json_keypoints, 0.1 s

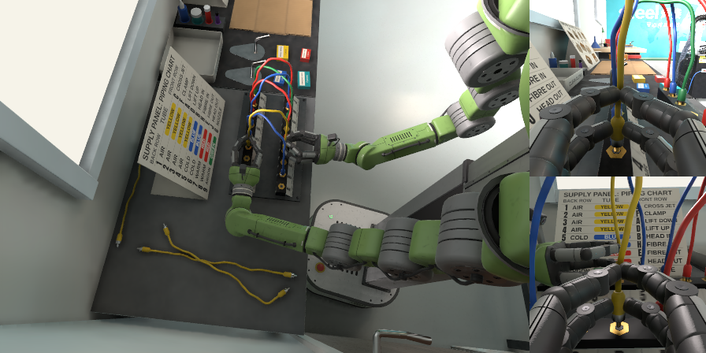R 422 -104 884, 98 18 7, 18 -98 1, 0, tips 18 -2 146, 18 8 148, -18 11 145, -18 -11 145. L 543 -76 886, 19 -98 5, -98 -20 -2, 0, tips 18 8 147, 18 -5 147, -18 -11 145, -18 11 145. Base. Camera 383 388 1776, 8 -38 -92, -96 -28 3
{"right": {"points": [304.2, -125.1, 876.0, 420.2, -94.0, 884.3, 423.7, -113.7, 884.5], "thumb": [17.8, -2.4, 145.6], "index": [18.4, 8.0, 147.6], "middle": [-18.4, 11.3, 145.4], "ring": [-18.4, -11.0, 145.1]}, "left": {"points": [519.9, 41.6, 880.3, 533.5, -77.9, 886.0, 553.1, -74.0, 886.4], "thumb": [17.9, 8.1, 147.1], "index": [18.4, -5.4, 146.6], "middle": [-18.4, -10.8, 145.0], "ring": [-18.4, 11.3, 145.2]}, "base": [0.0, 0.0, 0.000]}

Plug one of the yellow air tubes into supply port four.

{"right": {"points": [303.6, -125.6, 870.6, 419.7, -94.5, 878.7, 423.2, -114.2, 878.8], "thumb": [18.8, 30.0, 121.8], "index": [18.4, -40.0, 106.4], "middle": [-18.4, -33.0, 111.1], "ring": [-18.4, 32.8, 112.1]}, "left": {"points": [520.3, 41.3, 875.4, 534.0, -78.2, 881.0, 553.6, -74.3, 881.4], "thumb": [18.6, -27.6, 121.8], "index": [18.4, 41.0, 105.9], "middle": [-18.4, 32.1, 111.8], "ring": [-18.4, -32.0, 111.9]}, "base": [0.0, 0.1, -0.001]}
